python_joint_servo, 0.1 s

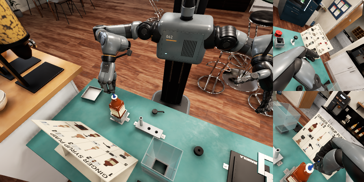R joints 19 84 -4 137 67 -77 52, 509 -261 1012, 5 2 -100, 100 6 5, 0, tips 17 39 124, 24 55 125, 6 54 125, -13 41 60. L joints -12 69 45 137 -115 69 -54, 480 275 1128, 75 -61 -26, -53 -78 32, 96, tips 17 13 122, 29 -106 124, 6 -107 125, -18 -107 121. Torso joints 559. Base. Camera 886 31 1523, -60 -26 -76, -33 94 -6
right.servo_j([0.338, 1.466, -0.066, 2.394, 1.174, -1.349, 0.900])
right.gripper.move(0.000)
right.move_thumb(0.017, 0.039, 0.124)
right.move_index(0.024, 0.055, 0.125)
right.move_middle(0.006, 0.054, 0.125)
right.move_ring(-0.013, 0.041, 0.060)
left.servo_j([-0.210, 1.201, 0.782, 2.396, -2.007, 1.201, -0.941])
left.gripper.move(0.096)
left.move_thumb(0.017, 0.013, 0.122)
left.move_index(0.029, -0.106, 0.124)
left.move_middle(0.006, -0.107, 0.125)
left.move_ring(-0.018, -0.107, 0.121)
torso.move(0.559)
base.move(0.000, 0.000, 0.000)

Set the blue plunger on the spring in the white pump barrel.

right.servo_j([0.340, 1.466, -0.067, 2.394, 1.175, -1.350, 0.900])
right.move_thumb(0.017, 0.040, 0.123)
right.move_index(0.024, 0.054, 0.125)
right.move_middle(0.006, 0.053, 0.125)
